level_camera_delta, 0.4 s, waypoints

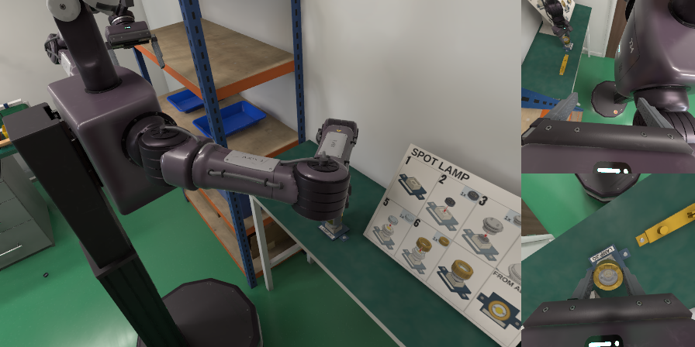R 131 754 704, 0 100 0, -14 0 99, 51. L -378 339 933, 27 80 -54, -81 -12 -58, 110. Base. Camera 1621, -7 63 77, 99 11 0

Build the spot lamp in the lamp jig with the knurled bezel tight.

R500502501500500500510 L500500500500500500500 B500500500
